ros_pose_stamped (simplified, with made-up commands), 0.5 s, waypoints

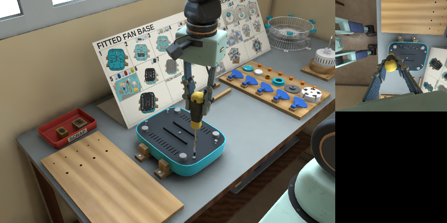R 376 -41 1023, 0 -1 -100, 97 25 0, 31. Base. Camera -25 461 1469, 57 -57 -59, -71 -70 -1
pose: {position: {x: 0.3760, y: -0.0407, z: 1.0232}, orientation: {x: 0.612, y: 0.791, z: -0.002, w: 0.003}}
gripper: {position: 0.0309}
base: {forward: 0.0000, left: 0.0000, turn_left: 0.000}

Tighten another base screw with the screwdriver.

pose: {position: {x: 0.3788, y: -0.0400, z: 1.0153}, orientation: {x: 0.288, y: 0.958, z: -0.002, w: 0.003}}
gripper: {position: 0.0221}
base: {forward: 0.0003, left: -0.0004, turn_left: 0.000}
